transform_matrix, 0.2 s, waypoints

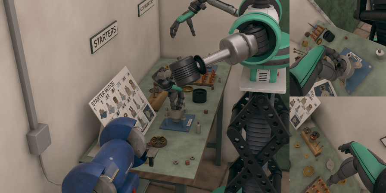R 414 -366 323, 0 1 -100, 91 42 1, 96, tips 15 -12 123, 21 106 124, 4 106 125, -13 107 122, -28 104 102. L 355 56 102, 2 -1 -100, 34 94 0, 21, tips 15 -29 123, 24 -66 125, 6 -65 124, -10 -40 63, -21 -39 57. Base. Camera -48 1652 956, 30 -85 -44, -95 -31 -5
right matrix: -0.424 0.906 0.004 0.414 0.906 0.424 0.006 -0.366 0.004 0.007 -1.000 0.323; gripper: 0.096; thumb: 0.015 -0.012 0.123; index: 0.021 0.106 0.124; middle: 0.004 0.106 0.125; ring: -0.013 0.107 0.122; little: -0.028 0.104 0.102
left matrix: -0.942 0.335 0.015 0.355 0.335 0.942 -0.005 0.056 -0.016 0.000 -1.000 0.102; gripper: 0.021; thumb: 0.015 -0.029 0.123; index: 0.024 -0.066 0.125; middle: 0.006 -0.065 0.124; ring: -0.010 -0.040 0.063; little: -0.021 -0.039 0.057
base: 0.000 0.000 0.000

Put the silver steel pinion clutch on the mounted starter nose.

right matrix: -0.424 0.906 0.004 0.415 0.906 0.424 0.006 -0.366 0.004 0.006 -1.000 0.323
left matrix: -0.942 0.336 0.015 0.355 0.335 0.942 -0.004 0.056 -0.015 0.001 -1.000 0.101; gripper: 0.001; thumb: 0.016 -0.047 0.118; index: 0.023 -0.057 0.123; middle: 0.006 -0.058 0.122; ring: -0.010 -0.041 0.060; little: -0.021 -0.040 0.055
